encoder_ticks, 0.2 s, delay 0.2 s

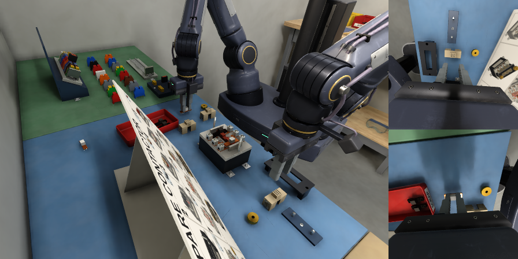R joints 14 19 26 122 -38 51 -43, 364 -188 35, 1 0 -100, -99 16 -1, 13. L joints 3 20 9 99 -25 65 -82, 449 233 108, 0 0 -100, 99 -16 0, 27. Torso joints 462. Camera 834 342 479, -55 -56 -61, -74 67 5
2211,2268,2349,3435,1621,2628,1560,13,2079,2273,2146,3175,1761,2793,1111,27,462

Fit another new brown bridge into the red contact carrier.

2081,2269,2415,3298,1700,2809,1633,9,2079,2274,2146,3174,1761,2793,1111,27,462
